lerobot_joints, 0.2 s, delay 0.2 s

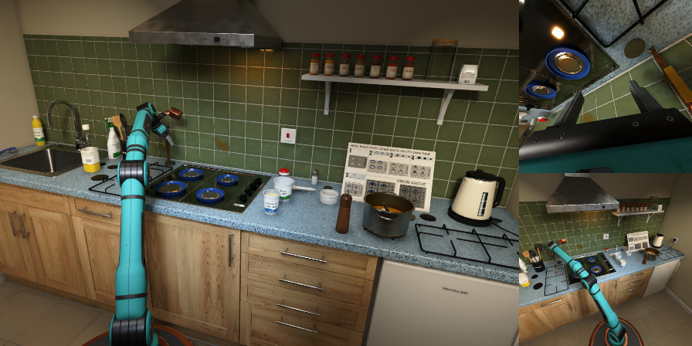R joints -47 31 46 -25 84 55, 779 619 185, 52 -8 -85, 16 99 1, 82. Base. Camera -440 -897 720, 77 53 -36, 58 -81 3
{"j1.pos": -46.5, "j2.pos": 31.2, "j3.pos": 45.9, "j4.pos": -25.5, "j5.pos": 83.8, "j6.pos": 54.8, "grip.pos": 75, "forward.pos": 0.0, "left.pos": 0.0, "turn_left.pos": 0.0}

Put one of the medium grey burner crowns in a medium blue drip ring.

{"j1.pos": -48.5, "j2.pos": 40.9, "j3.pos": 37.3, "j4.pos": -27.8, "j5.pos": 83.5, "j6.pos": 57.3, "grip.pos": 75, "forward.pos": 0.0, "left.pos": 0.0, "turn_left.pos": 0.0}
